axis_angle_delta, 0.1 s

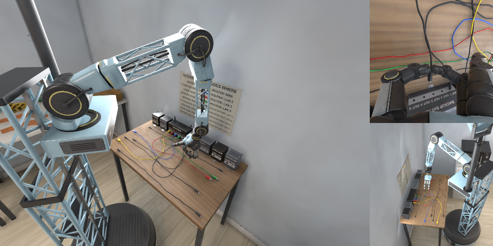R 570 167 73, -20 23 -95, -48 83 30, 0, tips 0 -14 158, 30 104 173, 0 8 160, -30 95 176. Base. Camera 323 -640 881, 22 81 -55, 97 -23 5

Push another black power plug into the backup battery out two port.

position: 0.0 4.4 -1.9; rotation: 0.16 0.11 0.98 7.8; thumb: 0.0 0.4 -0.2; index: 0.0 0.5 -0.3; middle: 0.0 -0.8 -0.4; ring: 0.0 0.1 -0.1
base: 0.0 0.0 0.0
